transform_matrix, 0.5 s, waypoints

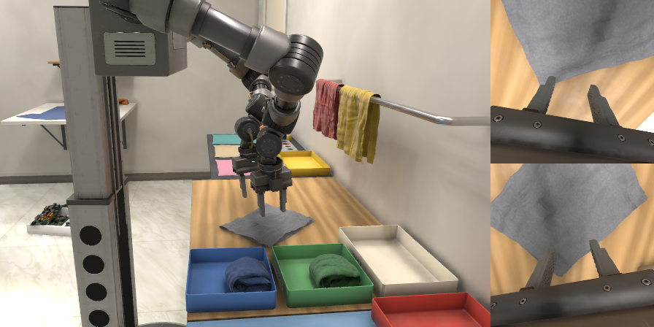R 397 -49 76, 8 9 -99, 94 31 10, 54. L 346 100 77, 11 -4 -99, -95 -31 -10, 52. Base. Camera 300 -1165 537, 1 96 -28, 100 -1 1
right matrix: -0.320 0.944 0.078 0.397 0.946 0.313 0.089 -0.049 0.060 0.102 -0.993 0.076; gripper: 0.054
left matrix: 0.307 -0.945 0.113 0.346 -0.949 -0.312 -0.035 0.100 0.068 -0.097 -0.993 0.077; gripper: 0.052
base: 0.000 0.000 0.000

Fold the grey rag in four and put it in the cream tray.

right matrix: -0.630 0.776 -0.023 0.431 0.773 0.630 0.080 -0.043 0.076 0.033 -0.997 0.055; gripper: 0.062
left matrix: 0.619 -0.781 0.081 0.337 -0.780 -0.624 -0.045 0.071 0.086 -0.035 -0.996 0.055; gripper: 0.061
